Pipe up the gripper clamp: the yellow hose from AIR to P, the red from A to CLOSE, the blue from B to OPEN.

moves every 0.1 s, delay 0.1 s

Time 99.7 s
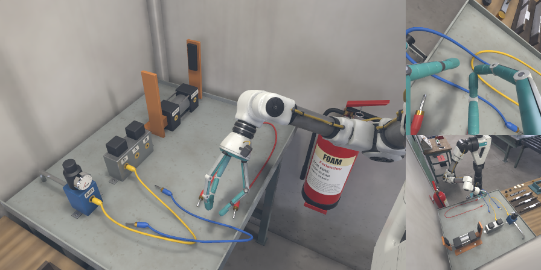C540 R501667373459569440413490548018t500469700i506504700m494504700e618641404

R500493566500493501500e488481528
R500492579500493501500e484477531
R500493581500493501500e480477531
R499496577500494501500
R497507564501495501500
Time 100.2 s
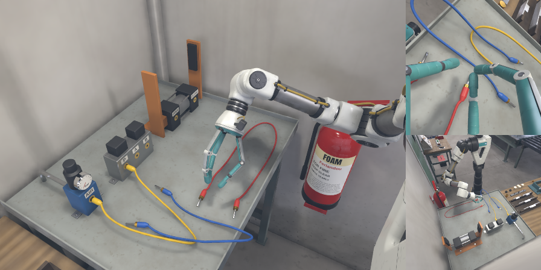C540 R500665401464568436409489540018t500469700i506504700m494504700e611633415

R495517548501495500500
R495522526
R495521509501498500500
R497514499
hold
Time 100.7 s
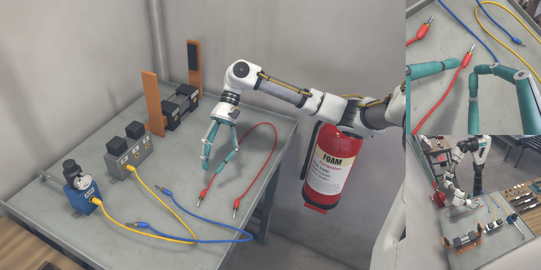C540 R499672413467568435407489535018t500469700i506504700m494504700e604632418

hold
hold
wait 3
R498503494
R495507489
R492512483
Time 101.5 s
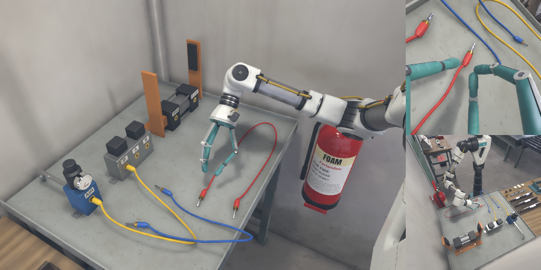C540 R498673413467568435407488535018t500469700i506504700m494504700e604632418

R490515480
R489517478
R488518478
R490520481
R493520486
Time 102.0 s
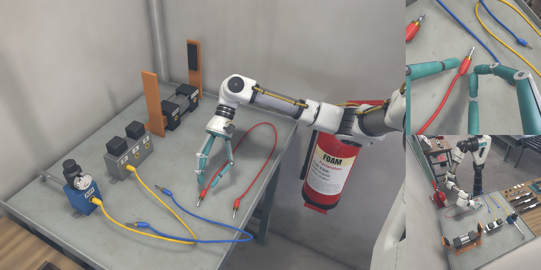C540 R494680405467568435407489535018t500469700i506504700m494504700e602637413

R496518490
R498514494
hold
R500503498
hold
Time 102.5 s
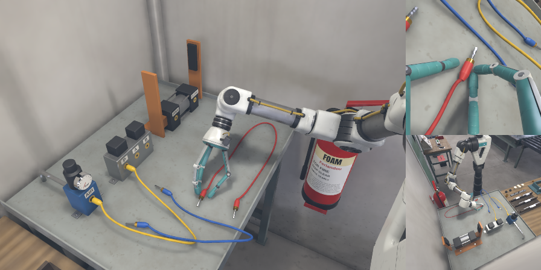C540 R492686402467568435407488535017t500469700i506504700m495503700e601638411

Rm500499500
R500500499500499500500t500501500
hold
Rm499499499
hold
Rm498499500
